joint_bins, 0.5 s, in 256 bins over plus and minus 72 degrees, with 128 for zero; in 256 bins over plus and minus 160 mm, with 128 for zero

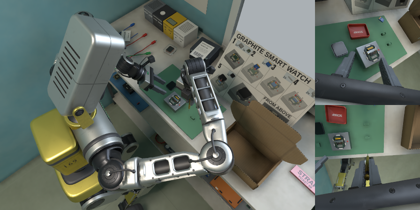R joints 107 30 -90 100 -74 95 -127, 420 -87 199, 1 1 -100, 31 -95 0, 8. L joints 89 58 -102 140 -142 52 -104, 397 86 104, 57 -47 -67, -48 -86 18, 55. Torso joints 302. Base. Camera 90 -458 1017, 22 45 -86, 85 -52 -5

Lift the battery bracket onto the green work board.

134 160 130 141 132 138 111 0 127 95 144 113 152 177 198 91 127 128 128 128
